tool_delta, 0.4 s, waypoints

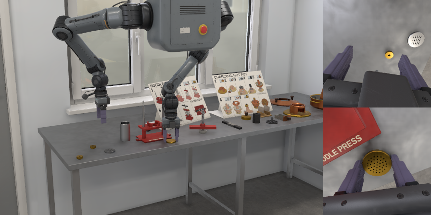R 48 754 2197, 0 100 0, 98 0 17, 55. L -324 625 2170, 0 100 0, 33 0 -94, 94. Base. Camera 1529, 0 25 97, 100 0 0

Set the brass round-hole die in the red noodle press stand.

R520479394500500551489 B500500500
